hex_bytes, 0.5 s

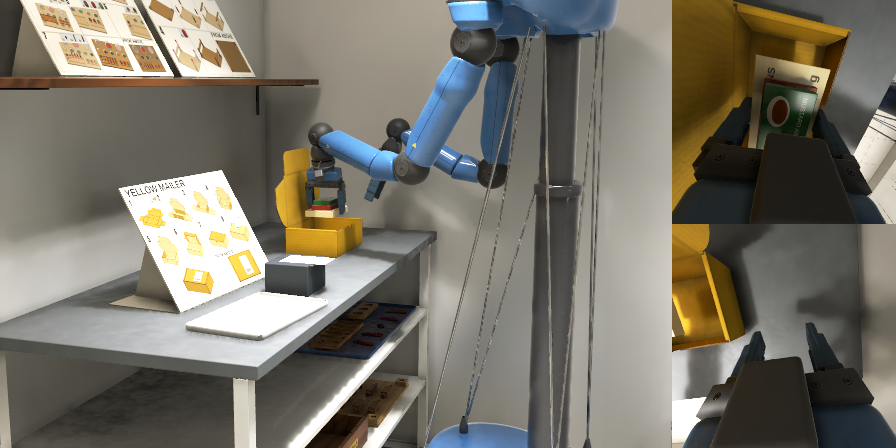R 116 357 2701, -35 93 12, 33 0 95, 60. L -28 370 2506, 7 98 19, 95 0 -33, 84. Base. Camera 492, 0 16 99, 100 0 0

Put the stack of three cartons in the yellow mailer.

8008008008008008005CA7B47C29628008008002B9800800800
